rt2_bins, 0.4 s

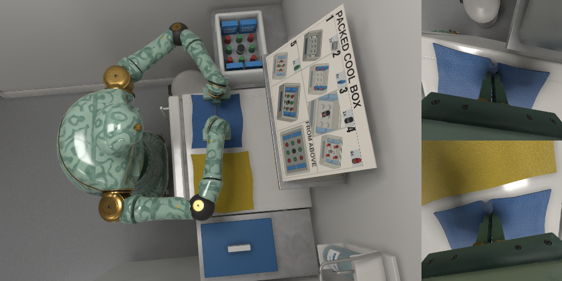R 509 22 16, 2 0 -100, -100 0 -2, 4. L 515 197 16, -1 0 -100, 100 0 -1, 4. Base. Camera 470 -246 1277, 1 21 -98, 100 -5 0

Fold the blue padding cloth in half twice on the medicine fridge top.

0 128 128 131 128 128 128 255 128 128 130 128 128 128 255 128 128 128
